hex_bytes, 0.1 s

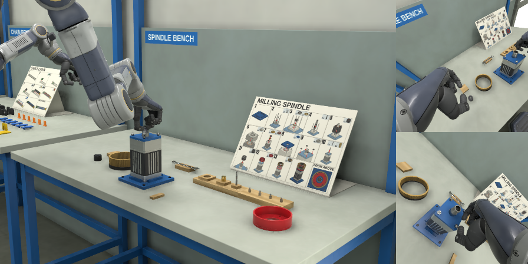R -171 346 1520, 0 100 -1, 59 0 81, 7, tips 18 31 107, 18 62 108, 6 44 74, -10 40 66, -22 39 60. L -460 230 1775, 18 94 -29, -86 1 -51, 8, tips 18 -30 106, 18 -64 108, 6 -43 74, -10 -40 66, -21 -39 59. Base. Camera 1382, 0 22 98, 100 -1 0

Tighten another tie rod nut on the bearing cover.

800800800800800800EDD800800800800800800800800800800800800800800800800800800800800800E90800800800800800800800800800800800800800800800800800800
